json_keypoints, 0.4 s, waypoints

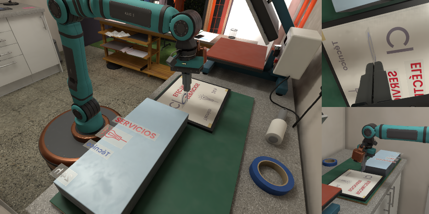R 678 -209 115, 16 -7 -98, -93 33 -18, 0. Camera 652 -794 474, -9 77 -63, 99 16 5
{"arm": {"points": [658.0, -200.9, 233.4, 686.8, -212.1, 117.1, 668.3, -205.5, 113.6]}}

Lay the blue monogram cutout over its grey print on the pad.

{"arm": {"points": [629.7, -181.7, 192.2, 659.1, -192.3, 75.9, 640.6, -185.7, 72.3]}}
